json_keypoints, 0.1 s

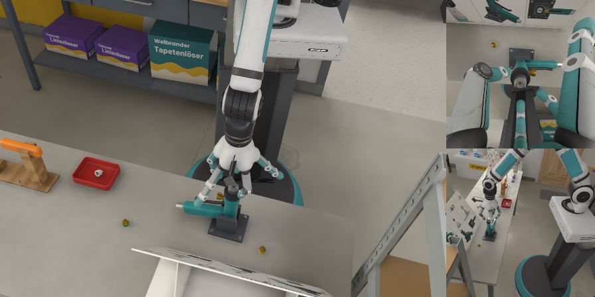R 553 -102 1002, 1 1 -100, -90 -43 -2, 64, tips 0 -40 147, 111 -36 131, 24 32 147, -23 32 147, -109 -36 133. Base. Camera 1163 -165 1779, -68 3 -73, -1 100 6
{"arm": {"points": [551.7, -103.7, 1122.5, 591.4, -84.0, 1003.3, 515.5, -120.2, 1001.7], "thumb": [0.0, -40.1, 147.0], "index": [110.5, -35.9, 131.4], "middle": [23.8, 32.3, 146.5], "ring": [-23.1, 32.5, 146.6], "little": [-109.1, -35.7, 132.6]}, "base": [0.0, 0.0, 0.000]}

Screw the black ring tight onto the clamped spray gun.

{"arm": {"points": [530.4, -123.8, 1156.2, 580.0, -95.3, 1042.6, 504.4, -131.0, 1031.9], "index": [112.9, -36.5, 129.0], "middle": [23.9, 32.5, 146.5], "ring": [-23.4, 32.6, 146.7], "little": [-111.4, -36.8, 130.3]}}
